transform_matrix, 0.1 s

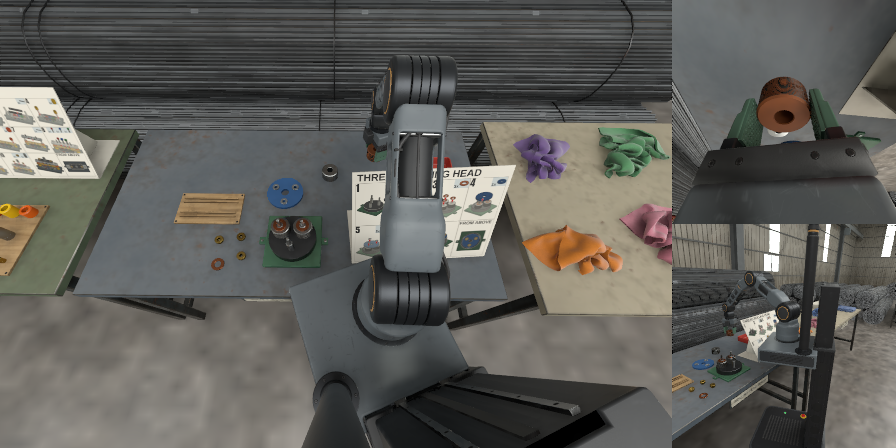R 544 -197 121, 0 1 -100, -100 -2 0, 58. Base. Head -20 63. Camera 0 144 800, 43 -16 -89, -34 -94 0
matrix: 0.023 -1.000 -0.005 0.544 -1.000 -0.023 0.011 -0.197 -0.011 0.004 -1.000 0.121; gripper: 0.058
base: 0.000 0.000 0.000
head: -0.351 1.095

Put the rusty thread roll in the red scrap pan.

matrix: -0.127 -0.992 0.000 0.520 -0.992 0.127 0.004 -0.256 -0.004 0.000 -1.000 0.113; gripper: 0.048
head: -0.350 1.092
